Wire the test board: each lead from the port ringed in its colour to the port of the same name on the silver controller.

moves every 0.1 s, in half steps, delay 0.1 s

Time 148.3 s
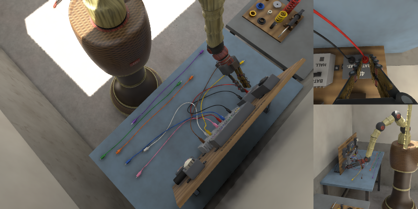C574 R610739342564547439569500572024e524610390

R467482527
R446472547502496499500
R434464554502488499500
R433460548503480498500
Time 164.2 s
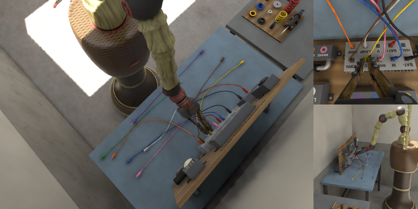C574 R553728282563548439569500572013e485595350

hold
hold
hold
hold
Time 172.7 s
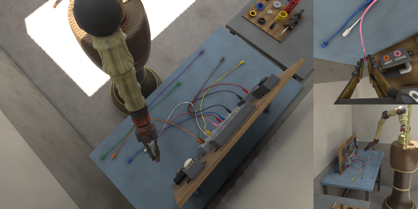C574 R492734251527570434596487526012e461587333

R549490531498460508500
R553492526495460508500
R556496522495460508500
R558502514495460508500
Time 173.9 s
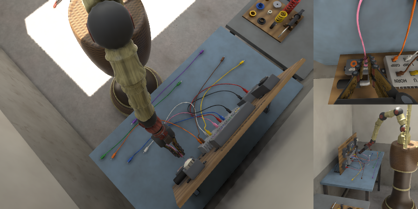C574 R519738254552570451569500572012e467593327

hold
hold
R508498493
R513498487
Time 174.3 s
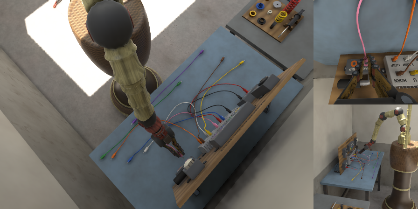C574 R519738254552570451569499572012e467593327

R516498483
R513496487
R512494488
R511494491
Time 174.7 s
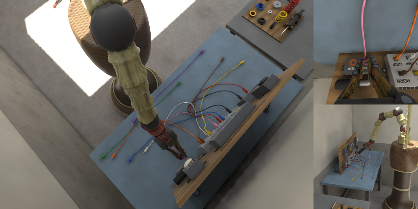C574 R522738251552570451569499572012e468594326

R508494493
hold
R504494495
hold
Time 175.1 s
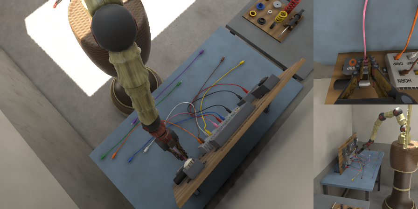C574 R523738250551571451569499572012e469594326

hold
R501496497487500487500
R501496497477500477500
R501496497470500469500
R503490493473500474500
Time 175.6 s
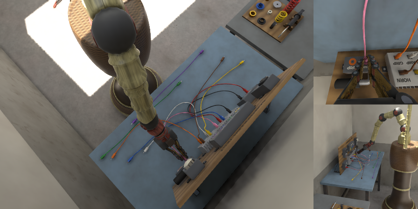C574 R523739250558560445569499572012e467602326

R510486489482500483500
R516484483
R516484481
R516490483
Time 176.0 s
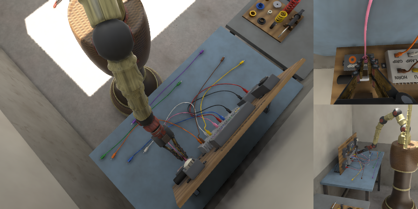C574 R523739250563549440569499572012e466606326

R514494485
hold
R509496488
R505498492
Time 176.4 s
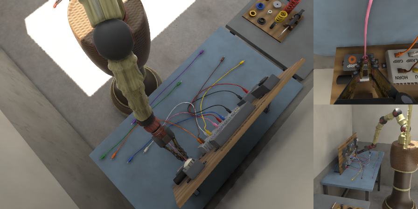C574 R523739250563549440569499572011e466607325

R499498498
R497500502
R497500502
hold
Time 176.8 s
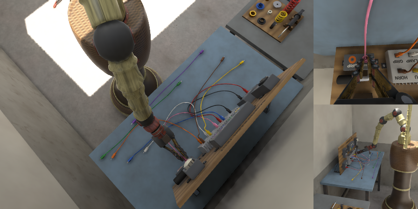C574 R523739250564547440569499572011e466607326

hold
R497498502501500502512
hold
hold
hold
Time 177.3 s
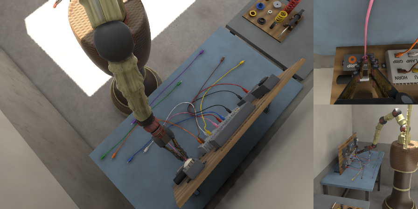C574 R523739250564548440569499573014e465607325

hold
hold
R489492513
R469484530
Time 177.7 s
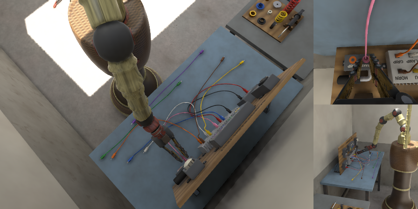C574 R523739250564548440569499573024e465606326

R449474547499504498500
R432464558501510497500
R426458552504520495500
R424454537506530494500
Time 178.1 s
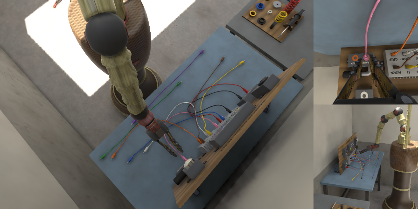C574 R512734259561548437572498569024e460598330

R423460523507538496500e488456542
R421468513509540495500
R417476506508540493500
R411490500509540492500
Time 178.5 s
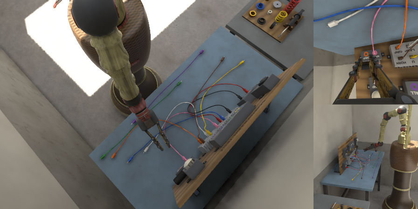C574 R497726263546549426587492549024e457590337

R409498497508540493500
R408504495509542492500
R409506497509542492500
R410506494509542492500
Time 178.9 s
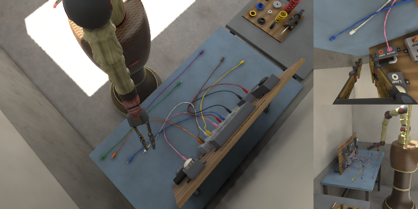C574 R479727262528552419596485524024e453587338

R410510494509540492500
R409510492509540492500
R409510492511540491500
R410510494510540489500
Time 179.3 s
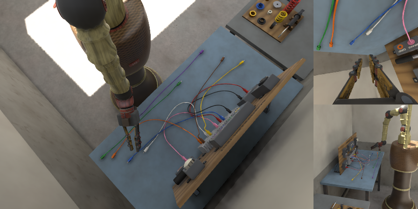C574 R463728260512555418598479500024e450587337

R409514492509540488500
R409520489509540488500
R418532484509540488500
R429548482508538486500
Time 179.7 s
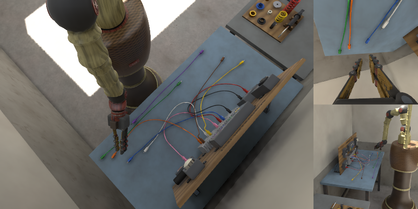C574 R443732258493561421591471469024e444588334

R446560481506534487500
R467564480505526490500
R485552486506518494500
R496526493
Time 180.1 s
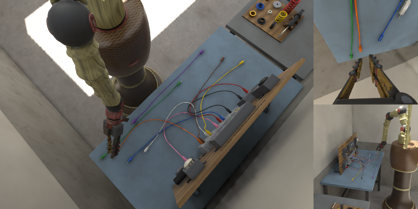C574 R433745253483566427580466450024e443598328

hold
hold
hold
hold
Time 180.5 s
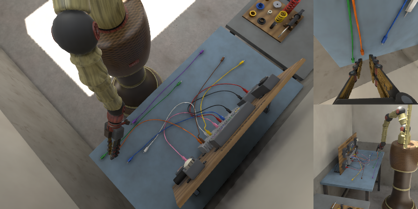C574 R433747253481567428578466448024e444598327

hold
R499512503
R499526503
R498532504
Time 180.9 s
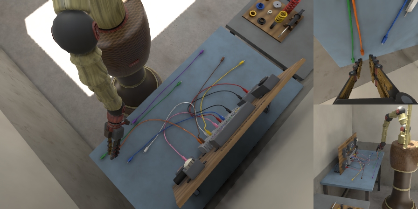C574 R433748253481567428578466448024e443599327

R499524503497500499500
R499518503
R500512504500500500476
R501508502
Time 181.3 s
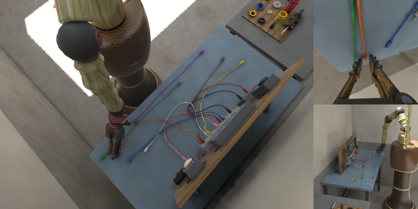C574 R433754253481566428578466448024e443605325

R501506502
hold
hold
R503506501
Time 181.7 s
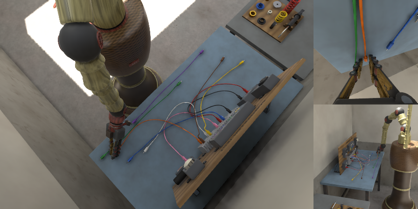C574 R432755253480566428579466448016e444606325

hold
hold
R502498503
R504478507501494502500
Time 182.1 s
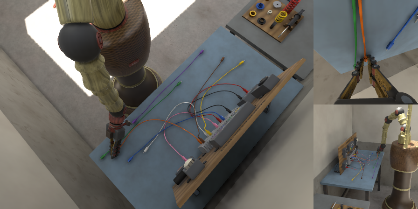C574 R433755253481566428578466448012e443606325

R510454513502486503500
R520432514503474505500
R534428514504466507500
R554440507502460508500
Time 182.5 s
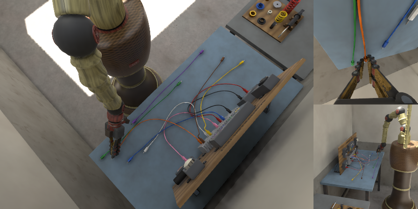C574 R436746255488567427585469458012e442595329

R568454501502458508500
R579470495502456511500
R582474492502458511500
R584480496501458509500
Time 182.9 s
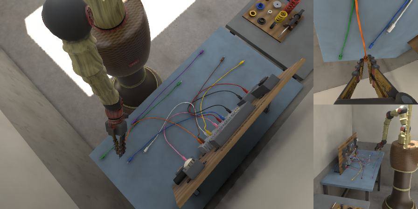C574 R449738255504568427596476483012e444589331

R586480495501456509500
R584484496501456509500
R585482493498456508500
R586484495498458508500
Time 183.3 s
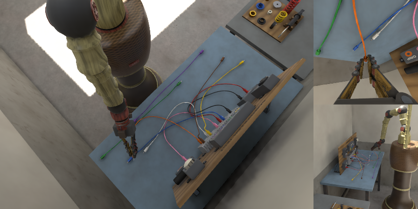C574 R466735253520570431598483511012e448586331

R586486495498458508500
R585486493496458509500
R584488491496456509500
R584492489495456508500
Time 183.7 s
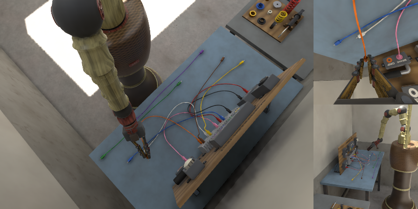C574 R482733252534570437592490538012e452586330

R583498487495458508500
R581508484494458506500
R580514477492460507500
R572520475496470505500
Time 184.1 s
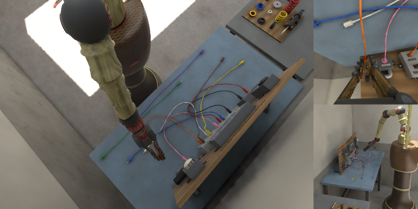C574 R499734249547570447577496563012e457589325

R563522476497482502500
R538514486
hold
R500494504
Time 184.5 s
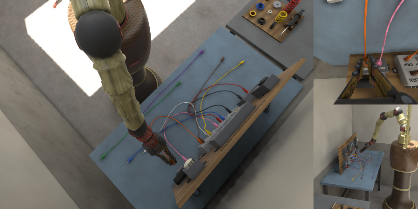C574 R510739244552570451570499572012e461594322

hold
hold
hold
R509498492
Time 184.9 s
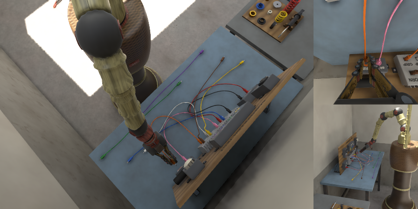C574 R509738245552570451570499572012e461594322

R518496484
R520496483
R517494485499500498500
R513494490
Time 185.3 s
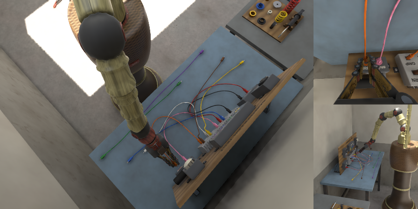C574 R513739242552570451570499572012e463595320

R511494491
R509492492
hold
R503494498
